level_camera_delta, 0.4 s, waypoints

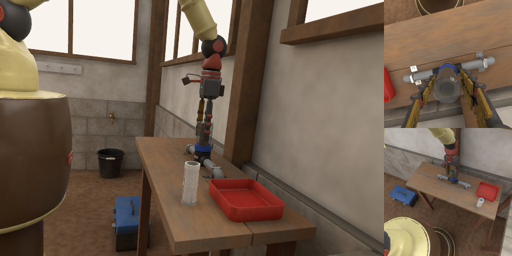R 57 158 831, -1 100 -1, -13 0 99, 61. Camera 270, 2 17 98, 100 -10 0

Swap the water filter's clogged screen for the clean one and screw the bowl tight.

R501499500499599499500
